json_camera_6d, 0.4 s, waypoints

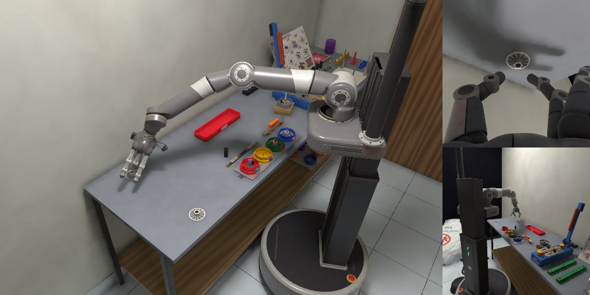R -396 64 1629, -45 68 57, -8 61 -79, 45, tips 0 -35 176, 30 123 159, 0 33 178, -30 124 157. Base. Camera 1949, 0 -78 -62
{"arm": {"position": [-0.396, 0.064, 1.629], "rotation": [0.890, 0.398, 0.224, -0.075, 0.612, -0.788], "gripper": 0.045, "thumb": [0.000, -0.035, 0.176], "index": [0.030, 0.123, 0.159], "middle": [0.000, 0.033, 0.178], "ring": [-0.030, 0.124, 0.157]}, "base": [0.000, 0.000, 0.000]}

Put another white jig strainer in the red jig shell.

{"arm": {"position": [-0.418, 0.088, 1.644], "rotation": [0.865, 0.378, 0.331, 0.034, 0.614, -0.789], "gripper": 0.045, "thumb": [0.000, -0.036, 0.176], "index": [0.030, 0.125, 0.156], "middle": [0.000, 0.034, 0.178], "ring": [-0.030, 0.124, 0.158]}, "base": [0.000, 0.000, 0.000]}
